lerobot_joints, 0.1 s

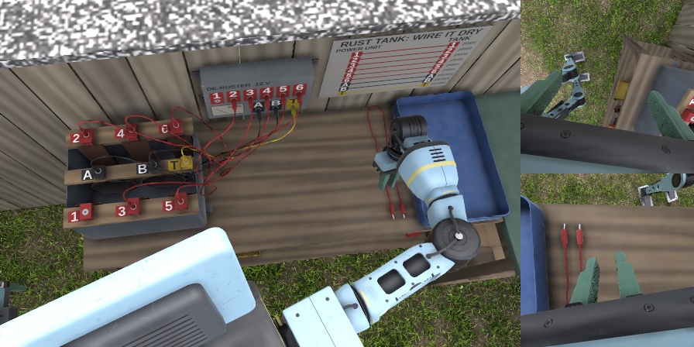R joints 109 93 -98 79 -80 101 -8, 279 -644 911, -34 22 -91, 14 97 18, 22. L joints 142 71 -94 127 -68 102 -53, 356 318 1100, 0 -1 -100, 93 -36 0, 110. Torso joints 434. Base. Camera 123 -149 2075, 28 -15 -95, -45 -89 1
{"right_j1.pos": 109.3, "right_j2.pos": 93.3, "right_j3.pos": -97.9, "right_j4.pos": 79.4, "right_j5.pos": -80.2, "right_j6.pos": 100.8, "right_j7.pos": -7.9, "right_grip.pos": 20, "left_j1.pos": 142.5, "left_j2.pos": 71.2, "left_j3.pos": -94.3, "left_j4.pos": 127.4, "left_j5.pos": -68.2, "left_j6.pos": 102.0, "left_j7.pos": -53.0, "left_grip.pos": 100, "t1.pos": 433.8, "forward.pos": 0.0, "left.pos": 0.0, "turn_left.pos": 0.0}

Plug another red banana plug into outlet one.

{"right_j1.pos": 103.3, "right_j2.pos": 88.0, "right_j3.pos": -101.9, "right_j4.pos": 68.0, "right_j5.pos": -79.7, "right_j6.pos": 97.5, "right_j7.pos": -8.0, "right_grip.pos": 20, "left_j1.pos": 142.5, "left_j2.pos": 71.2, "left_j3.pos": -94.3, "left_j4.pos": 127.4, "left_j5.pos": -68.2, "left_j6.pos": 102.0, "left_j7.pos": -53.1, "left_grip.pos": 100, "t1.pos": 433.8, "forward.pos": 0.2, "left.pos": -0.1, "turn_left.pos": 0.0}
